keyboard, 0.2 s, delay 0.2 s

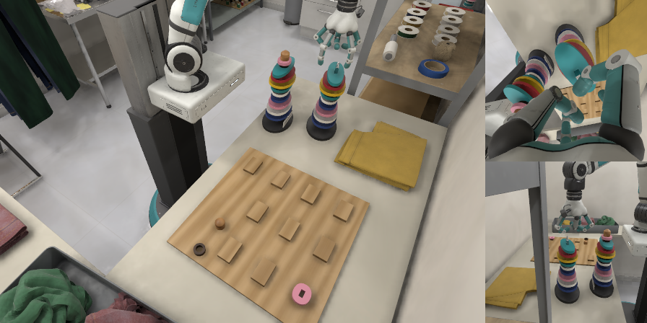R 319 524 945, -2 100 -6, -22 -6 -97, 99, tips 0 28 100, 26 -8 108, 42 58 147, -42 58 146, -26 -8 108. Base. Camera 842, 0 76 65, 100 0 0

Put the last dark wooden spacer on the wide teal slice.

> a29 r1 s34 q1 x1
